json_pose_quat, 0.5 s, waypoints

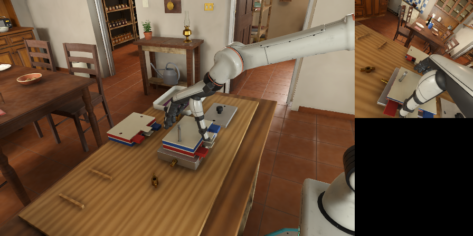R 599 34 113, 1 11 -99, 99 -12 0, 136, tips 22 -14 175, 30 146 178, 6 147 178, -18 148 173, -39 144 148. Base. Camera 302 627 566, 41 -75 -52, -89 -46 -5
{"arm": {"position": [0.599, 0.034, 0.113], "rotation": [0.038, -0.746, -0.664, -0.042], "gripper": 0.136, "thumb": [0.022, -0.014, 0.175], "index": [0.030, 0.146, 0.178], "middle": [0.006, 0.147, 0.178], "ring": [-0.018, 0.148, 0.173], "little": [-0.039, 0.144, 0.148]}, "base": [0.000, 0.000, 0.000]}

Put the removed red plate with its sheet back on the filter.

{"arm": {"position": [0.651, 0.034, 0.148], "rotation": [0.039, -0.745, -0.664, -0.041], "thumb": [0.022, -0.014, 0.176], "index": [0.030, 0.147, 0.177], "middle": [0.006, 0.148, 0.178], "ring": [-0.018, 0.149, 0.173], "little": [-0.039, 0.145, 0.147]}}
